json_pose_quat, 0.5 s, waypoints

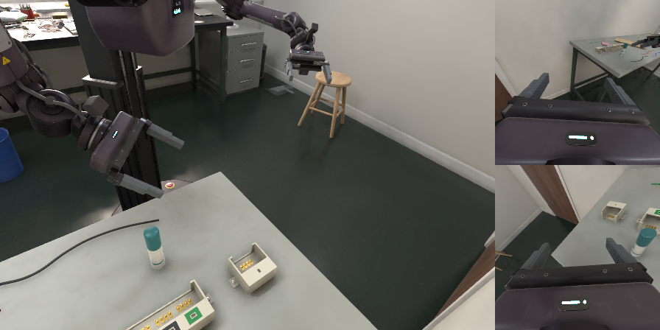R 250 -392 127, 86 18 -48, 5 -97 -25, 110. L 502 97 161, 23 -95 -23, -97 -24 3, 110. Base. Camera 466 -777 483, -12 77 -63, 98 21 7
{"right": {"position": [0.250, -0.392, 0.127], "rotation": [0.125, -0.860, 0.040, -0.492], "gripper": 0.110}, "left": {"position": [0.502, 0.097, 0.161], "rotation": [0.390, 0.623, -0.477, 0.482], "gripper": 0.110}, "base": [0.000, 0.000, 0.000]}

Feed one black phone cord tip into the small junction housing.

{"right": {"position": [0.249, -0.393, 0.128], "rotation": [0.125, -0.860, 0.041, -0.493]}, "left": {"position": [0.502, 0.097, 0.160]}}
